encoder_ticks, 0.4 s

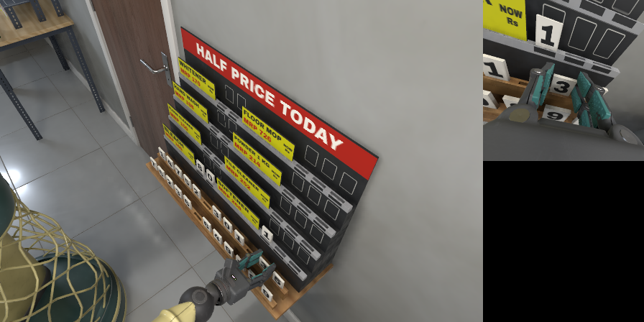R joints 76 33 78 88 -7 9 88, 923 54 83, 62 71 -34, 76 -65 0, 44. Torso joints 654. Base. Camera 939 -358 989, -11 66 -74, 99 17 -1
2918,2421,2937,3046,1973,2145,3051,44,654,0,0,2048

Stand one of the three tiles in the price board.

2919,2421,2937,3046,1974,2144,3051,30,654,0,0,2048
